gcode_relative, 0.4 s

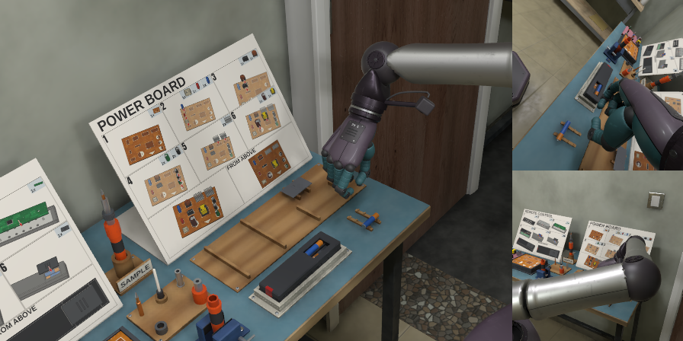R 531 97 99, 2 1 -100, -44 90 0, 7, tips 17 31 106, 18 63 108, 7 43 74, -10 40 66, -21 39 59. Camera -313 596 903, 75 -28 -60, -41 -91 -9

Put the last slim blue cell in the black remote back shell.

G91 G1 X5.5 Y-19.9 Z-16.5 A0.0 B0.2 C31.9 S7.4
